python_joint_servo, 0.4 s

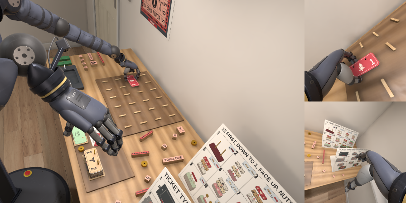R joints 72 44 -49 108 54 -97 47, 571 -215 466, 0 0 -100, 100 0 0, 96, tips 15 -12 123, 21 106 124, 4 106 125, -13 107 122, -28 104 102. L joints 11 53 -22 47 52 -23 21, 457 668 24, 3 2 -100, -82 -57 -3, 48, tips 14 -13 125, 23 -75 125, 6 -75 125, -10 -40 61, -21 -39 56. Torso joints 850. Base. Camera 730 -554 882, -8 77 -64, 98 18 10
right.servo_j([1.249, 0.775, -0.849, 1.890, 0.950, -1.701, 0.826])
right.gripper.move(0.096)
right.move_thumb(0.015, -0.012, 0.123)
right.move_index(0.021, 0.106, 0.124)
right.move_middle(0.004, 0.106, 0.125)
right.move_ring(-0.013, 0.107, 0.122)
right.move_little(-0.028, 0.104, 0.102)
left.servo_j([0.191, 0.928, -0.389, 0.819, 0.902, -0.397, 0.365])
left.gripper.move(0.048)
left.move_thumb(0.014, -0.013, 0.125)
left.move_index(0.023, -0.075, 0.125)
left.move_middle(0.006, -0.075, 0.125)
left.move_ring(-0.010, -0.040, 0.061)
left.move_little(-0.021, -0.039, 0.056)
torso.move(0.850)
base.move(0.000, 0.000, 0.000)

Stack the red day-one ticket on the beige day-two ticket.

right.servo_j([1.249, 0.775, -0.849, 1.891, 0.951, -1.702, 0.826])
left.servo_j([0.163, 0.951, -0.370, 0.870, 0.873, -0.416, 0.411])
left.gripper.move(0.033)
left.move_thumb(0.015, -0.026, 0.123)
left.move_index(0.023, -0.069, 0.124)
left.move_middle(0.006, -0.070, 0.124)
left.move_ring(-0.009, -0.041, 0.057)
left.move_little(-0.021, -0.040, 0.052)
